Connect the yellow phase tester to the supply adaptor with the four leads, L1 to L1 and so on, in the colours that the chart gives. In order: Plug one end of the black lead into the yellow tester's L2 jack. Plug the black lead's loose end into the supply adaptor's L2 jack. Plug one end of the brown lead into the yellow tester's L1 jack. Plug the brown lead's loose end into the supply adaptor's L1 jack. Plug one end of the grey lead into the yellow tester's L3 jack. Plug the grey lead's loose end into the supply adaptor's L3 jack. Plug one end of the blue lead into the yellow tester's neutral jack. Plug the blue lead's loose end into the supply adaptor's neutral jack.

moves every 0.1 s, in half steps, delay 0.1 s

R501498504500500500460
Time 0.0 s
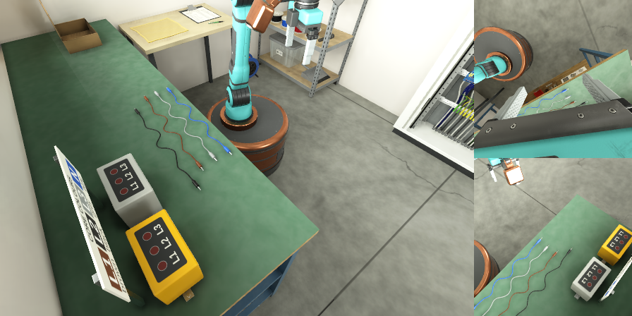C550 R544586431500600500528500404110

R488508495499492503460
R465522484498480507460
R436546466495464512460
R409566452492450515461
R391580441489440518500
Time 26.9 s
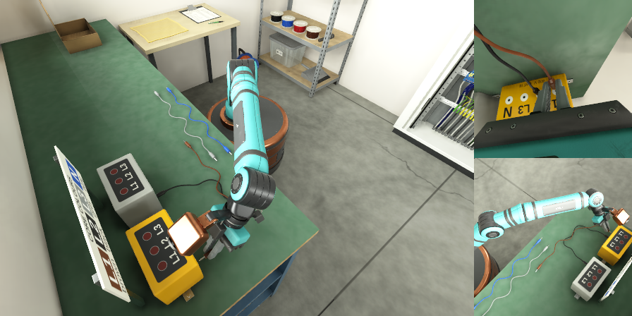C550 R479659306451580464559500420011

hold
R501496502
R497496499
R495496497
R492496494
R490496495
R487496494
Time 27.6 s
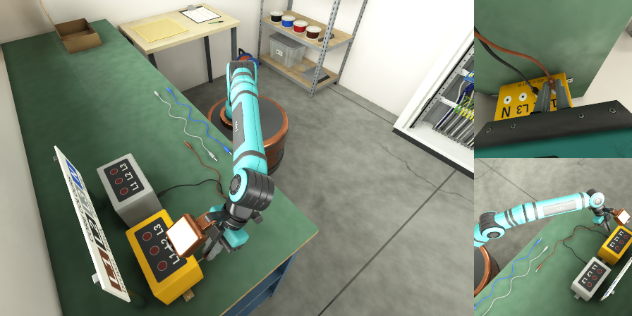C550 R478659305451580464560500420011

R487496494
R487496494
R487496494
R487496494
R487496492
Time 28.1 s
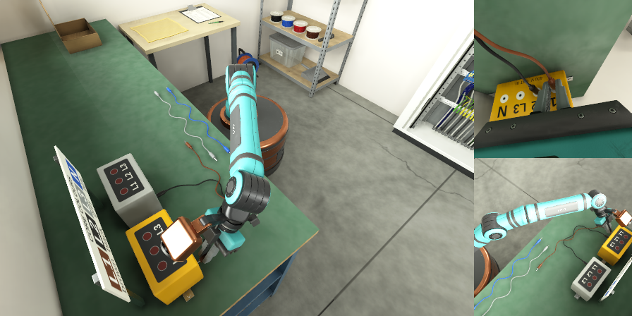C550 R475659303452580464559500420011

R487496492
R487496492
R484496490
R484496490
R482496489
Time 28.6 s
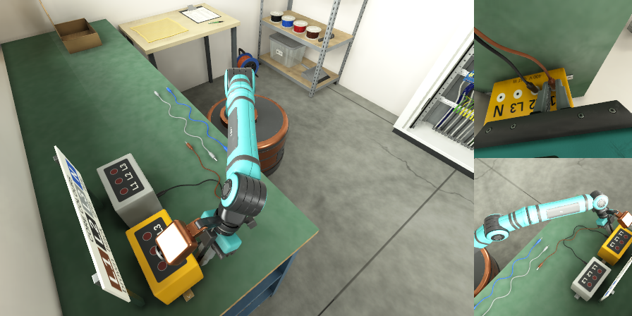C550 R474659302452580465559500420011

R501498502498500501500
R503498501497500503500
R503496503
hold
hold
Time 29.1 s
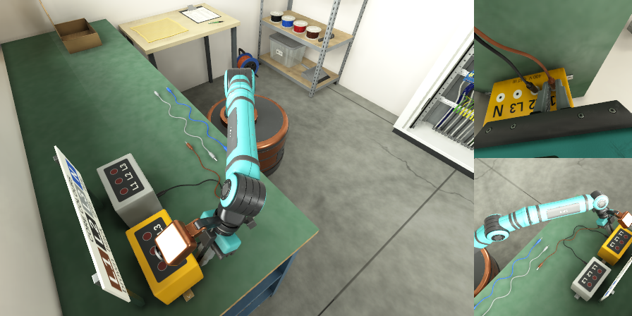C550 R473659302452580465559500420011

hold
R499496504499500503500
hold
R501496504
hold
hold
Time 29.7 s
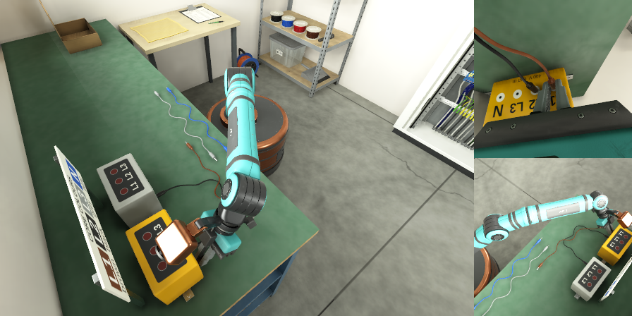C550 R473659302452580464560500420011

R501496504498502501512
hold
hold
R503498503500500500500
R509486510500502500500
R521466519500504500500
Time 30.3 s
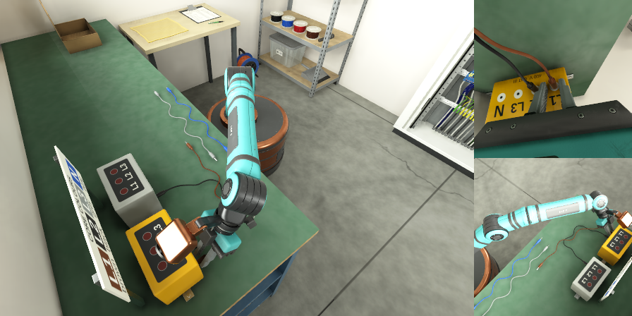C550 R473659302451580464559500419023

R531444545500514500500
R533428577500528500500
R520436613500544500505
R497460642500556500500
R475486657502564499500
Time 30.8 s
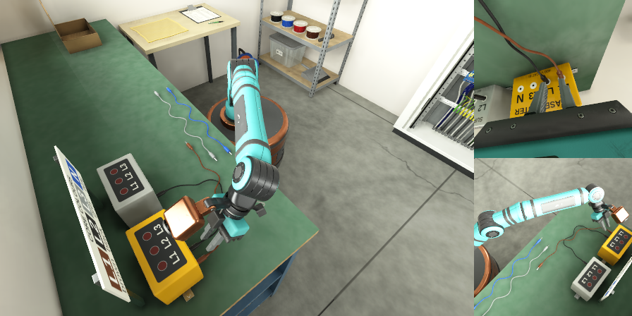C550 R478650312447580470548499412028

R461502666502568499500
R457510667502570499500
R458510669502570499500
R460510668502570499500
R460510670502570499500
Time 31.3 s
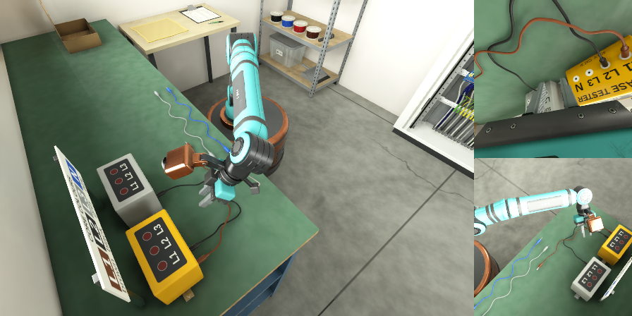C550 R471650344440580497503499400028

R462510670502570499500
R462510670502570499500
R464510667502568499500
R465510665504568499500
R466514654504564499500
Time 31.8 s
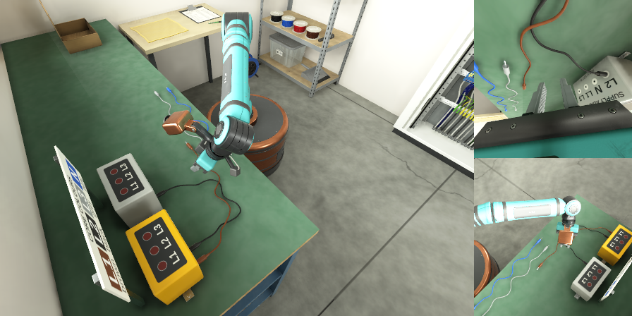C550 R463652378446580525456498410028

R469520638502558499500
R473526612502548499500
R477530585502536499500
R482528556501524497500
R489518531
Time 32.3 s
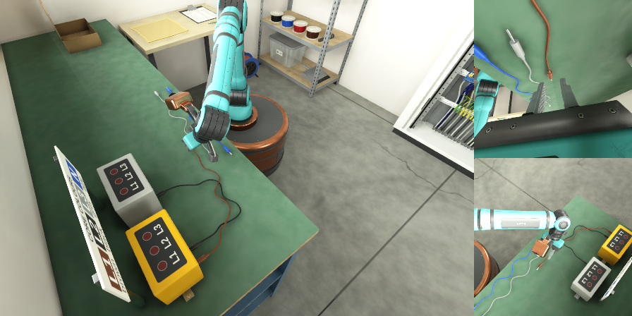C550 R456657405460580544426499433028

hold
hold
hold
hold
R492520513
R482540523
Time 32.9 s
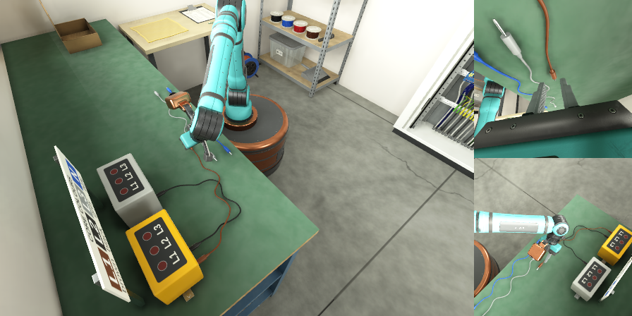C550 R455659408463581546422500437028

R476552531
R478548528
R486530521
R492514513
hold
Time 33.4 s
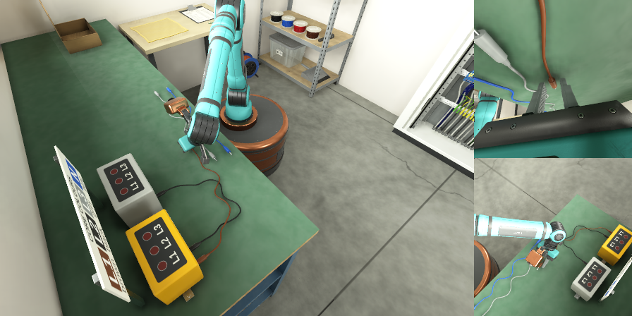C550 R451668413463581546422500437028

hold
hold
R503496501500502500472
hold
hold
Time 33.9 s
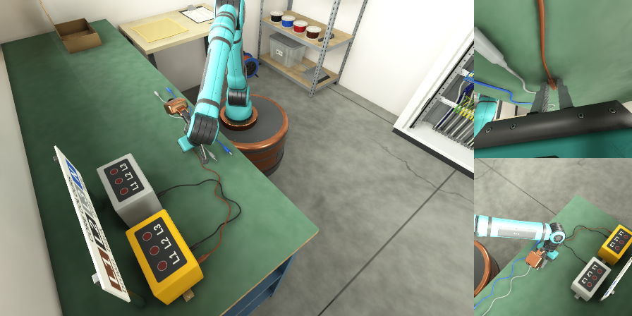C550 R450669413463581546422500438012

hold
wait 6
R504472499501494502500
R504444492501486502500
R500420479500470500500
R491416467498454501500
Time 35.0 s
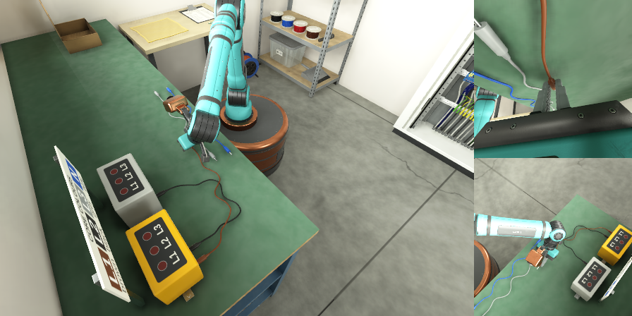C550 R451664412461580545425500434011

R483436455498440501500
R480462450498432501500
R476482445500428500500
R475488443499428503500
R475490443499428503500
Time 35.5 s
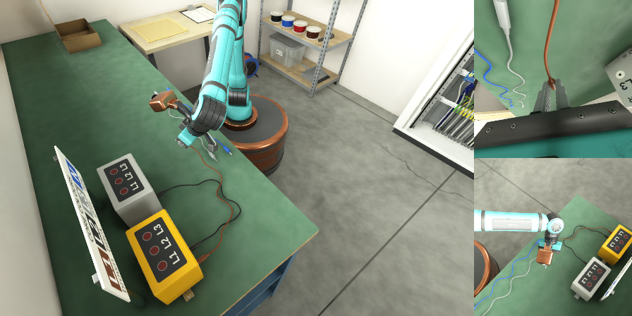C550 R447654402446581525459501409011

R476492445498428501500
R478492444498428501500
R477492442498426501500
R481490441498426501500
R482492443498426501500
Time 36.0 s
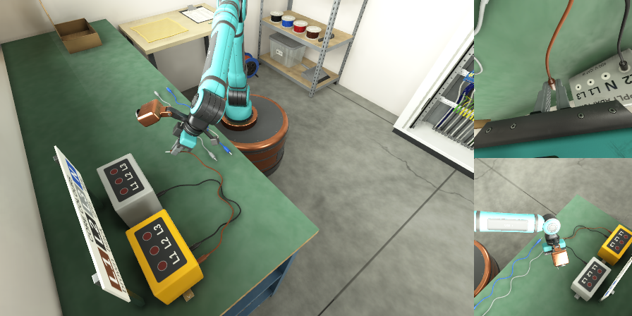C550 R442653390441580496509501400011

R481496441497428499500
R475502443497432499500
R465520442497444499500
R455536445498460501500
R451540453498476501500
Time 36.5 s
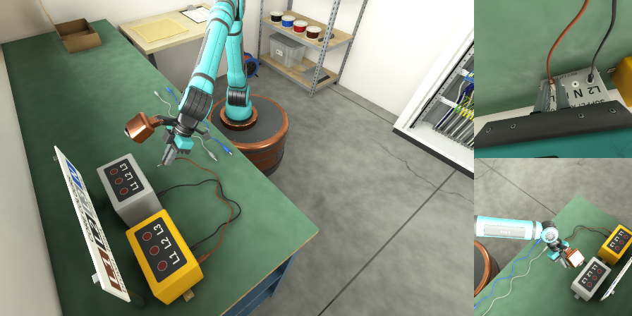C550 R437654378450581469553501415011

R454530460
R467512477
R484504490498498501500
hold
hold
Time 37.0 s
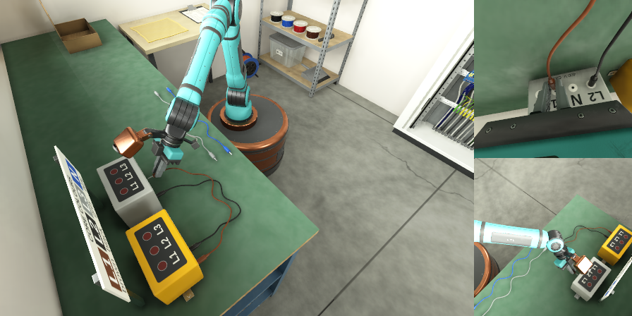C550 R429659371452580465559500419011

hold
R498496501
hold
R493496498
R492496496
R490496495
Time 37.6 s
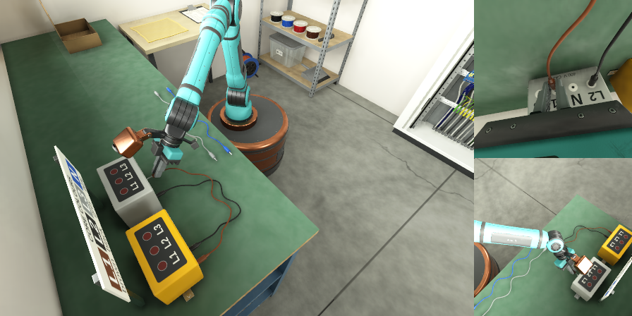C550 R429659371452580465559500419011

R489496493
R489496493
R489498493
R487498494
R487498494
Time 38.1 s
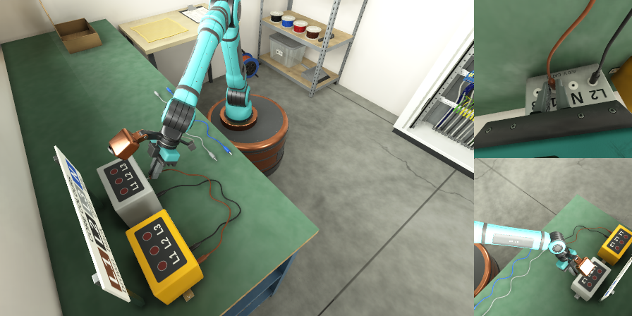C550 R427659370452581465559500419011

R487498492
R487498494
R487498492
R484498490
R484498490
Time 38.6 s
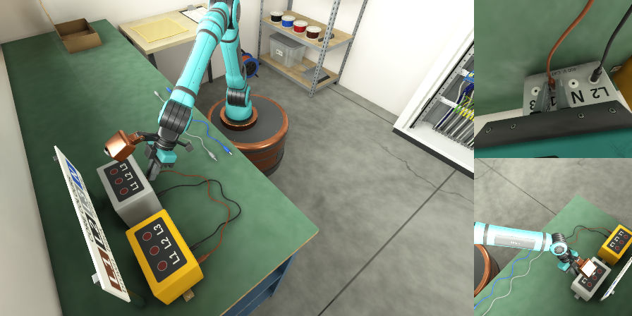C550 R425659368452581465559500420011

R482496489
R501498502500500500500
R503496501497500503500
hold
hold
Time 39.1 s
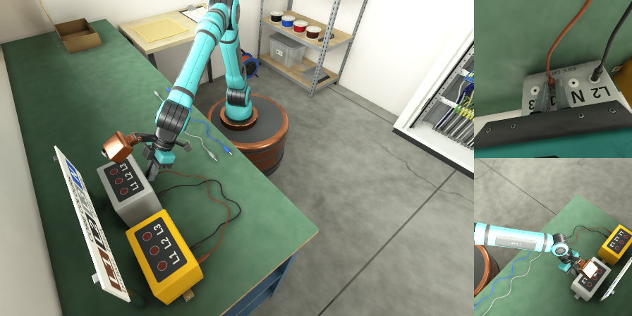C550 R424659368453582466559500420011

hold
hold
R501496504
hold
hold
R504496505498500501512
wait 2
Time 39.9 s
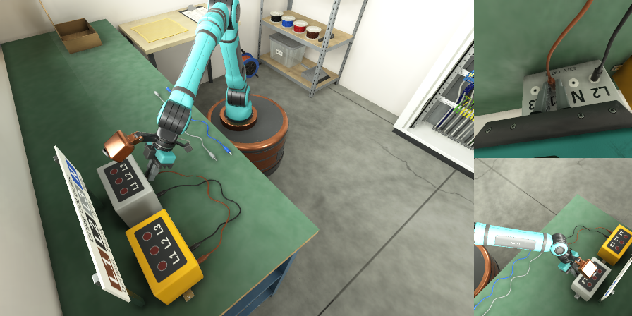C550 R424659368452581465559500420019

hold
R508488506
R519468515500496500500
R541446529500484500500
R562428547500470500500
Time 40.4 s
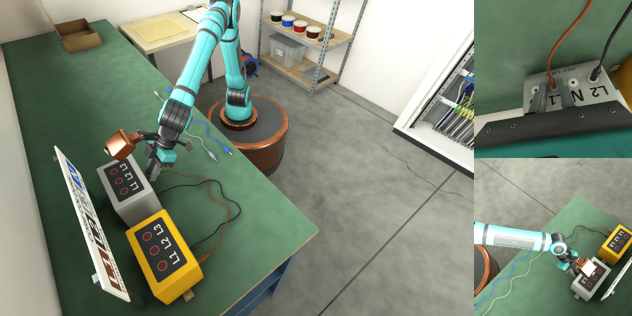C550 R425658369453580464560500420023

R573436556500456500505
R572460561500444500500
R565488559500436500500
R562504556500432500500
R560508556498430501500
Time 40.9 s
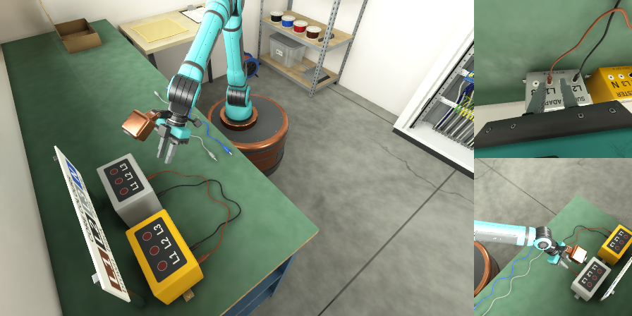C550 R438648379465581452581500442028

R562508556498430501500
R561510558497430499500
R561510558499430498500
R561510560499430498500
R564510561499430498500
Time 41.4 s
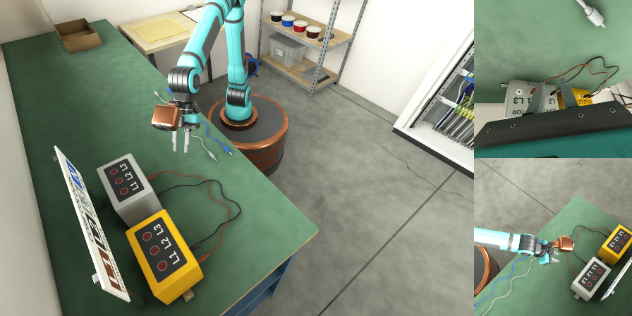C550 R451651390492580441599501488028

R562510562499430498500
R562510562499432498500
R558512557499436498500
R553516548499442498500
R548524531501450497500
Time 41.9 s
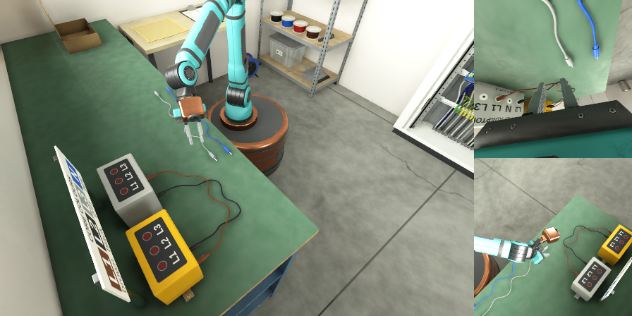C550 R463653402520580444594501535028

R540532512502460499500
R530532501502474499500
R518522498
R508508499499494498500
hold
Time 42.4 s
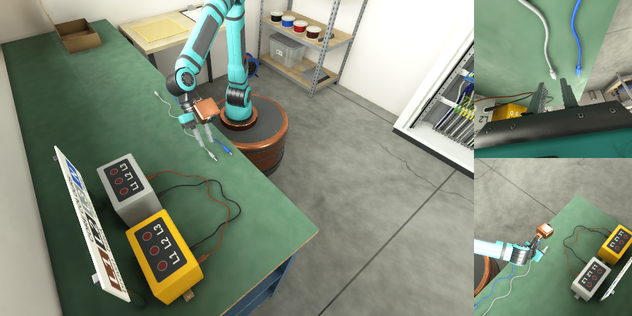C550 R470659405534580451581500558028

hold
hold
R511520490
R518540477
R524552469
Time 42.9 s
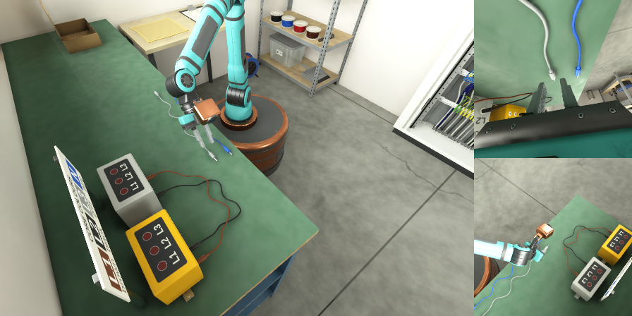C550 R471660405536580451581500559028

R522548470500498500500
R515530482
hold
R504502499500500500500
hold
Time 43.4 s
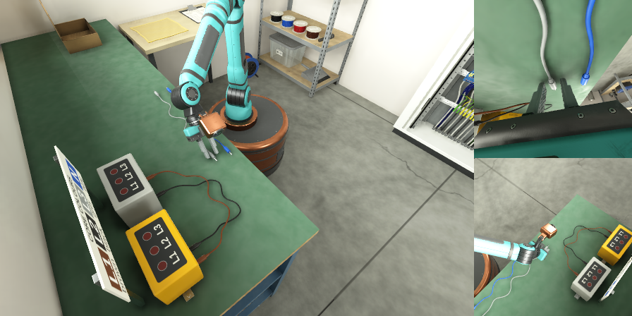C550 R475669400536580452580500560028

R501496502500500500472
R501496502
hold
hold
hold
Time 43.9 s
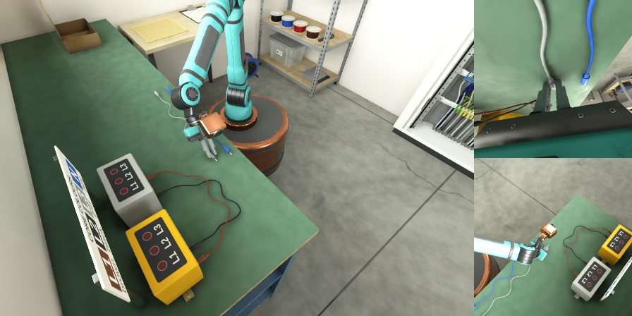C550 R475669400536580452580500560011

hold
R499470503500506500500
R496442499500514500500
R496420476500532500500
R497418444501548502500
R498438410499562503500
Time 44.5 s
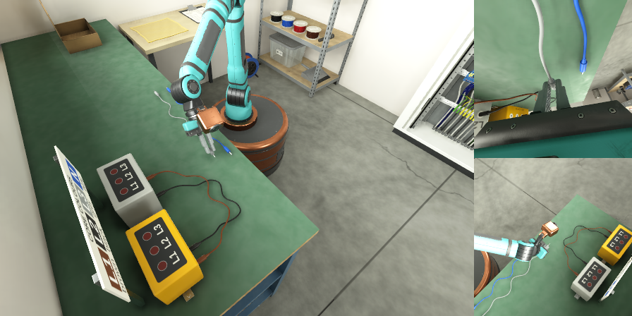C550 R474660398531580449586499551011

R502462388498568501500
R503480379496570501500
R506488374496572501500
R506490376496570501500
R507490378498570501500
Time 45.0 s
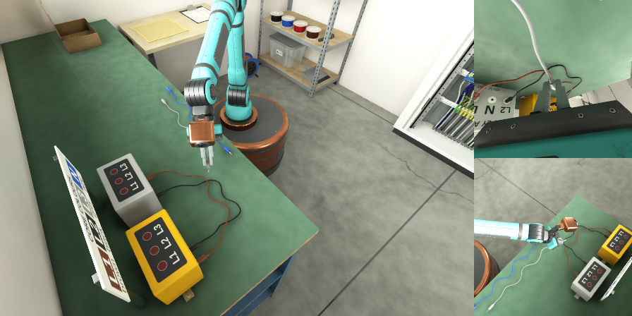C550 R474654375503581441600500505011

R505492379498572501500
R505492379499572503500
R504490377497574503500
R504490377497574503500
R503494379499574503500
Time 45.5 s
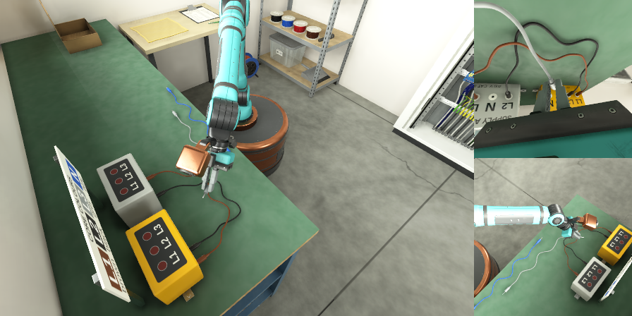C550 R475653349474581447590500456011

R500498382499572503500
R487516395499560503500
R468534414499546503500
R456538436498528501500
R454530454
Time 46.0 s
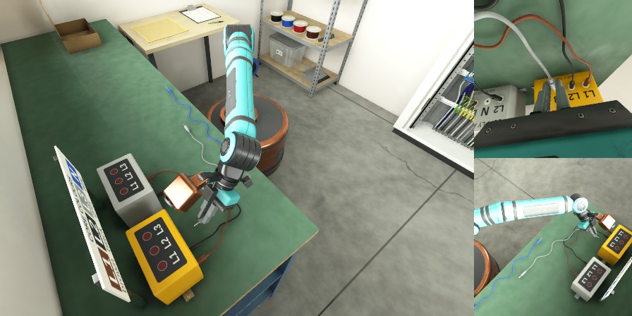C550 R472656327453580463563500422011

R465516471500506500500
hold
hold
hold
hold
hold
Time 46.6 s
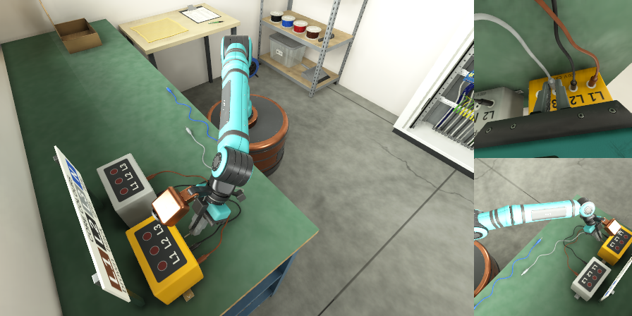C550 R467659322451580465559500419011

R498498501
R496496499
R493496498
R492496496
R492496494
R489496493
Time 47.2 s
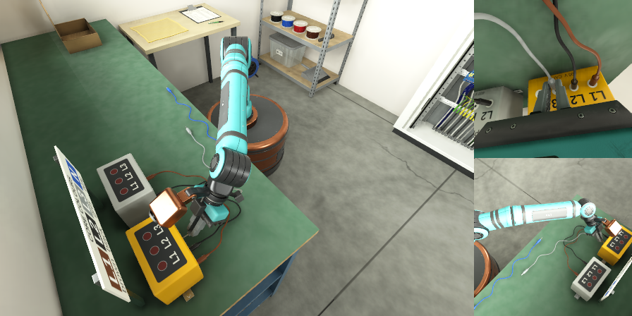C550 R465659321452580465559500419011

R489496493
R487496494
R487496494
R487496494
R487496492
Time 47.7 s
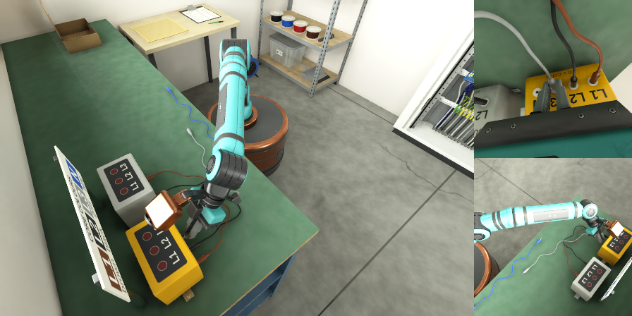C550 R463659319452580465560500420011

R485496492
R485496492
R482498491
R482498491
R482498489
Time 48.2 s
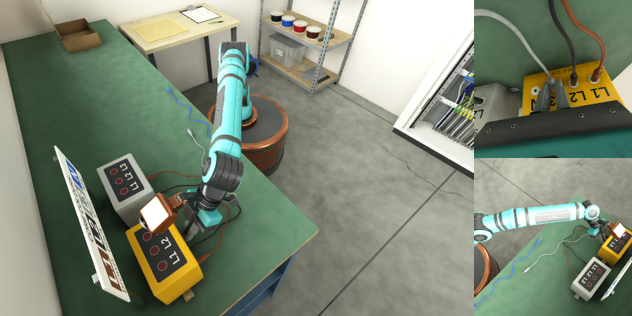C550 R462659318452581465559501420011

R479498488
R501498502498500501500
hold
hold
hold
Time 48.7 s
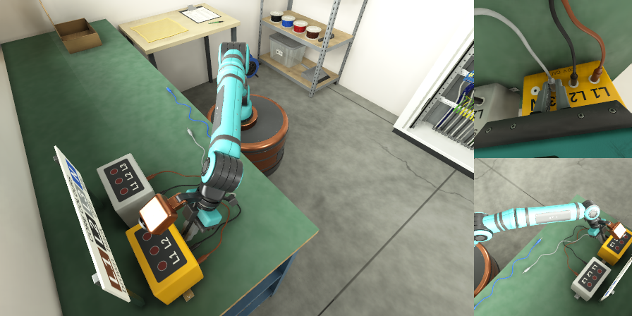C550 R462659318453581465560500420011

hold
hold
R499498503497502503500
R500498506
R502496506
hold
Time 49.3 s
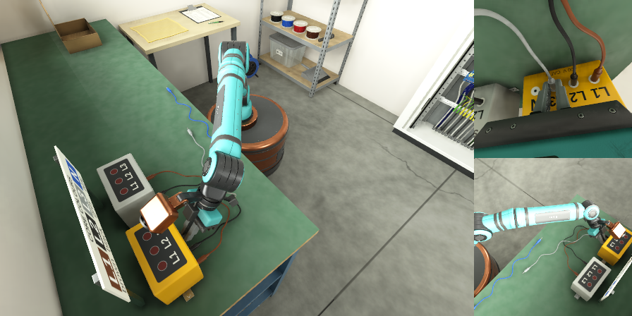C550 R462659318452580464559500420011

hold
R501496504500500500500
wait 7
R503496503500500500512
hold
R501496502
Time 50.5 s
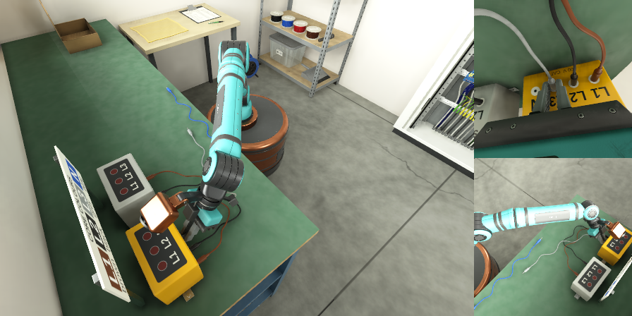C550 R462659318452580464560500420023

hold
R504492505
R518472517501506502500
R533450536501512502500
R540432571500528500500
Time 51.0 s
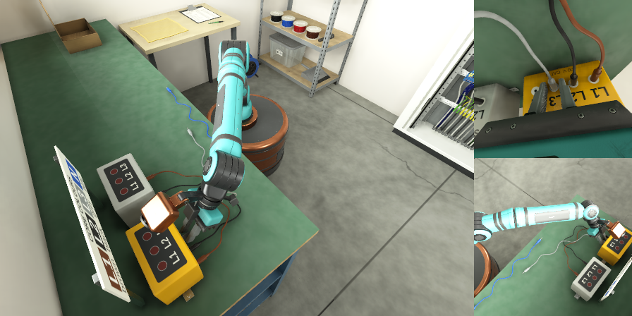C550 R462659318452580464559500419023

R534430607500544500505
R513452637500558500500
R491478654502568499500
R478500665502572499500
R472508669502574499500
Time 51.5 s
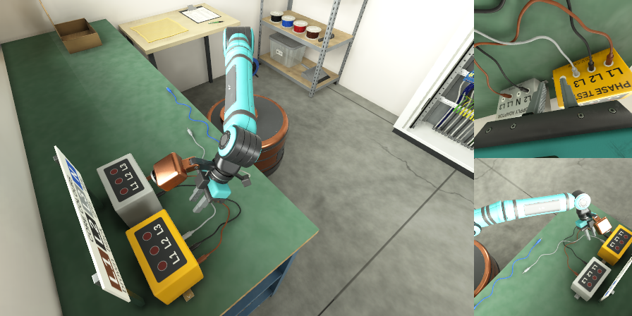C550 R467648339443580480532499405028

R473510671502576499500
R473508671502576499500
R473510671502576499500
R473510671502576499500
R475510670501576497500
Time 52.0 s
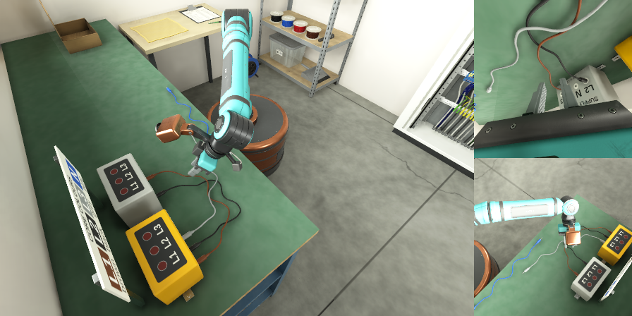C550 R461650373442581511481499402028

R477510669501576497500
R479510669501576497500
R481512662502574499500
R483516648502568499500
R483522629502558499500
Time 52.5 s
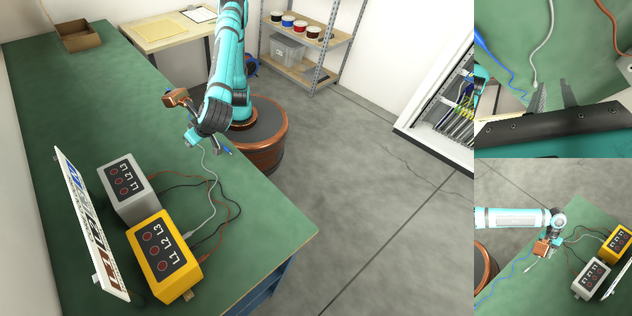C550 R456653407456581538434499425028

R483528602501546497500
R486532574501534497500
R491524543
hold
hold
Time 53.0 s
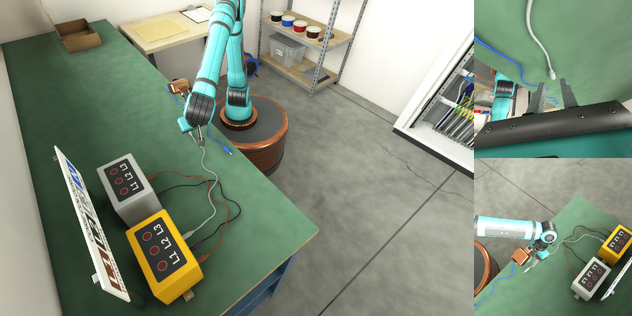C550 R452659426471582550414500450028

hold
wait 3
R499498503
hold
R499498503
hold
